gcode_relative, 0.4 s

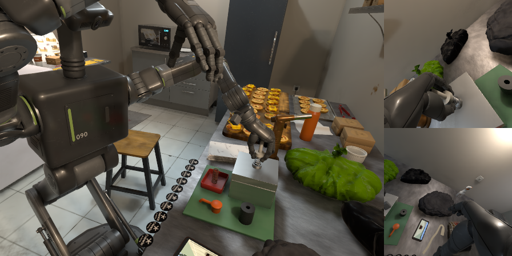R 435 45 501, 0 0 -100, 100 0 0, 96, tips 15 -12 123, 21 106 124, 4 106 125, -13 107 122, -28 104 102. L 512 359 165, 3 5 -100, -94 -34 -5, 14, tips 15 -30 124, 24 -60 126, 7 -59 126, -10 -43 56, -22 -42 51. Base. Camera 716 -326 606, -53 71 -46, 78 62 7

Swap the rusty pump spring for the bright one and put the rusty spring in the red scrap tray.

T2 G91 G1 X0.4 Y1.3 Z-9.8 A-0.5 B0.3 C0.0 S0.3
T2 M100 (thumb) 1.3 3.4 1.6
T2 M100 (index) -0.1 -0.9 0.6
T2 M100 (middle) -0.5 -1.8 0.8
